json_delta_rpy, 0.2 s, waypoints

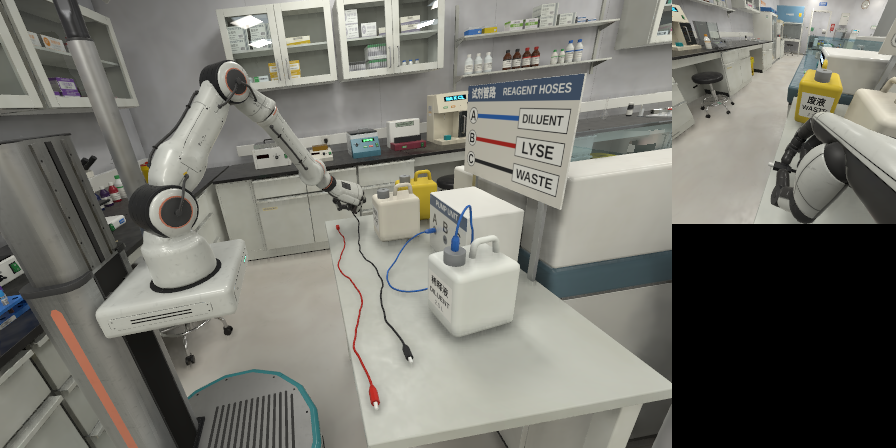R 593 487 51, 6 49 -87, 99 -14 -1, 0, tips 24 50 154, 26 80 156, 9 62 92, -14 59 82, -31 58 75. Base. Camera 370 -725 495, 11 92 -38, 98 -17 -11

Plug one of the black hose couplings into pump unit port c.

{"arm": {"position": {"x": 0.9, "y": 8.3, "z": 24.2}, "rotation": {"roll": -0.1, "pitch": 0.1, "yaw": -3.8}, "thumb": {"thumb_x": 1.5, "thumb_y": 12.5, "thumb_z": -5.5}, "index": {"index_x": 2.0, "index_y": -11.5, "index_z": -6.5}, "middle": {"middle_x": 0.0, "middle_y": 1.4, "middle_z": -2.4}, "ring": {"ring_x": -0.7, "ring_y": 0.7, "ring_z": -2.0}, "little": {"little_x": 0.8, "little_y": 0.4, "little_z": -1.2}}, "base": {"forward": -0.1, "left": 0.0, "turn_left": 0.0}}
